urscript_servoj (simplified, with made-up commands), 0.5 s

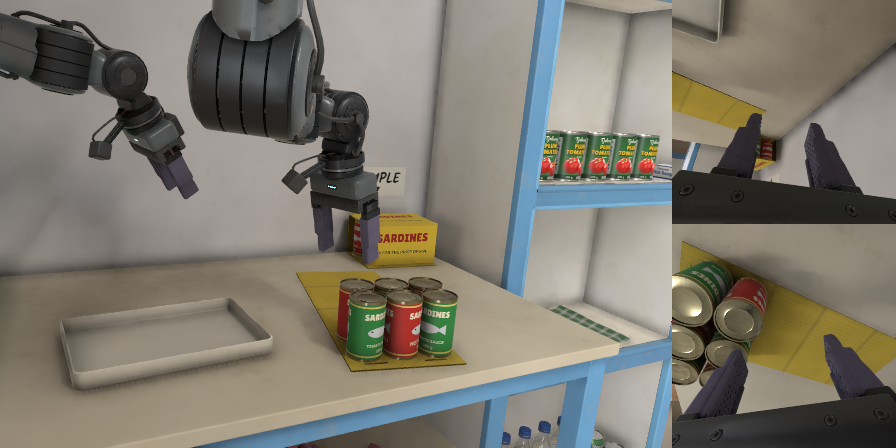R joints -2 -3 -40 89 47 -75 -10, 387 -33 134, 21 1 -98, -4 100 0, 80. L joints -45 23 -21 129 29 -49 -1, 260 241 202, 54 6 -84, 5 99 10, 46. Torso joints 711. Base. Camera -255 -583 361, 73 65 -22, 68 -73 6
right: servoj([-0.0402, -0.0551, -0.6915, 1.5592, 0.8236, -1.3108, -0.1777])
right: rq_move(38)
left: servoj([-0.7922, 0.4047, -0.3600, 2.2589, 0.5031, -0.8487, -0.0171])
left: rq_move(130)
set_torso([0.711])
set_base([0.000, 0.000, 0.0000])

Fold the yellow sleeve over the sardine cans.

right: servoj([-0.0435, -0.0549, -0.6890, 1.5628, 0.8210, -1.3082, -0.1784])
left: servoj([-0.8470, 0.4934, -0.3796, 2.0998, 0.2969, -0.3207, 0.2676])
set_base([0.000, 0.000, -0.0001])
